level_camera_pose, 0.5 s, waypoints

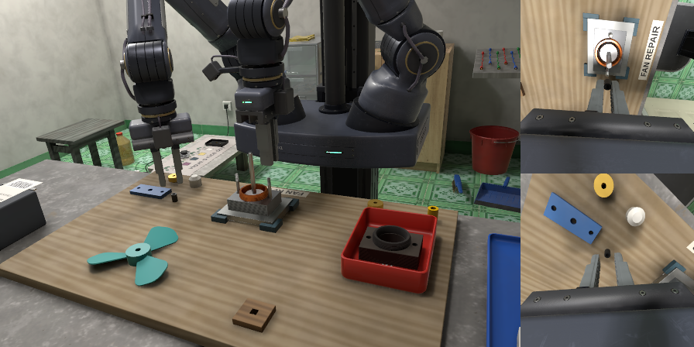R -205 319 750, 0 100 -1, 97 0 23, 22. L -7 254 658, 0 100 0, 44 0 90, 10. Base. Camera 386, -4 40 92, 100 9 0
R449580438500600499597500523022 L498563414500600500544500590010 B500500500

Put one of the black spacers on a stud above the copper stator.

L498570414500600500544500590000
